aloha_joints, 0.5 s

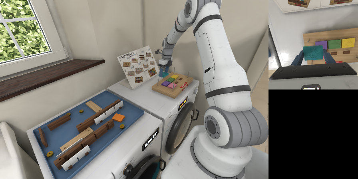R joints 41 39 87 6 50 -45, 534 -395 1001, 10 1 -100, 1 -100 -1, 65. Torso joints 559. Base. Camera 78 351 1424, 61 -57 -54, -71 -70 -7
[0.722, 0.689, 1.524, 0.097, 0.867, -0.788, 0.59, 0.559, 0.000, 0.000, 0.000]

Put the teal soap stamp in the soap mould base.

[0.905, 0.843, 1.206, 0.104, 1.039, -0.974, 0.51, 0.559, 0.000, 0.000, 0.000]
